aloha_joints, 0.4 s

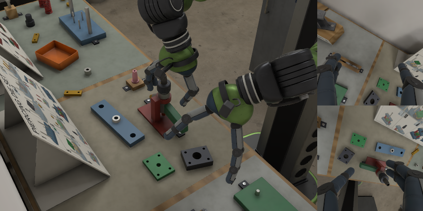R joints -36 42 60 28 -100 96, 575 163 218, 13 -17 -98, 57 -80 21, 72, tips 0 -45 146, 12 44 147, -12 44 147. L joints 27 5 109 48 -73 87, 612 391 251, 61 20 -77, 51 -84 19, 126, tips 0 75 145, 12 -74 147, -12 -74 147. Torso joints 830. Base. Camera 874 783 823, -29 -66 -69, -91 41 0
[0.477, 0.096, 1.905, 0.838, -1.275, 1.511, 1.00, 0.000, 0.075, 0.145, 0.012, -0.074, 0.147, -0.012, -0.074, 0.147, -0.625, 0.731, 1.054, 0.493, -1.750, 1.671, 0.57, 0.000, -0.045, 0.146, 0.012, 0.044, 0.147, -0.012, 0.044, 0.147, 0.830, 0.000, 0.000, 0.000]

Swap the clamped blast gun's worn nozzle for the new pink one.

[0.463, 0.086, 1.925, 0.824, -1.272, 1.524, 1.00, 0.000, 0.075, 0.145, 0.012, -0.074, 0.147, -0.012, -0.074, 0.147, -0.616, 0.712, 1.091, 0.499, -1.767, 1.671, 0.57, 0.000, -0.045, 0.146, 0.012, 0.044, 0.147, -0.012, 0.044, 0.147, 0.830, -0.004, -0.037, 0.034]
